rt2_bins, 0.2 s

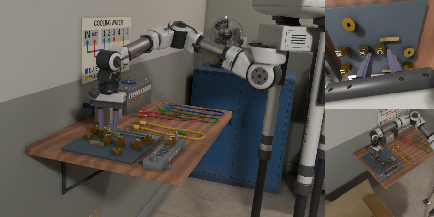R 790 32 67, -1 0 -100, 93 -36 -1, 36. Base. Camera 847 1292 470, -18 -95 -25, -98 17 6

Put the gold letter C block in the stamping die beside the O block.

0 128 128 121 128 128 128 171 128 128 128
